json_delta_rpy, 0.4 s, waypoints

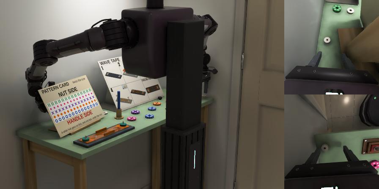R 289 -726 39, 0 0 -100, -5 100 0, 77. L 590 121 36, 3 -59 -81, -100 -4 -1, 66. Base. Camera -1130 1413 732, 64 -72 -27, -75 -66 0

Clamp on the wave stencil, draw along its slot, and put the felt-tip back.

{"right": {"position": {"x": -1.6, "y": -3.1, "z": -22.7}, "rotation": {"roll": 0.0, "pitch": 0.0, "yaw": -0.1}}, "left": {"position": {"x": 8.0, "y": -45.0, "z": -11.0}, "rotation": {"roll": 0.0, "pitch": -0.1, "yaw": 0.0}}}
